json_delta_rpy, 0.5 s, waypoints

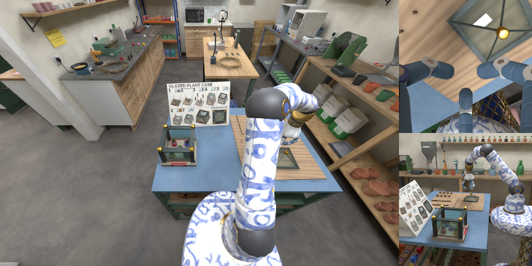R 440 -268 1040, 0 2 -100, -95 -32 0, 32, tips 0 -24 133, 21 12 133, -21 12 132. Base. Head 0 49. Camera 18 151 1603, 66 0 -75, 0 -100 0

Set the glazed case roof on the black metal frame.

{"arm": {"position": {"x": -16.3, "y": -65.7, "z": -20.2}, "rotation": {"roll": -0.1, "pitch": 0.1, "yaw": -5.8}, "grip": 0.22, "thumb": {"thumb_x": 0.0, "thumb_y": -0.2, "thumb_z": -0.5}, "index": {"index_x": 0.4, "index_y": 0.2, "index_z": -0.7}, "middle": {"middle_x": -0.4, "middle_y": 0.4, "middle_z": 0.0}}, "head": {"pan": -0.1, "tilt": 0.0}}
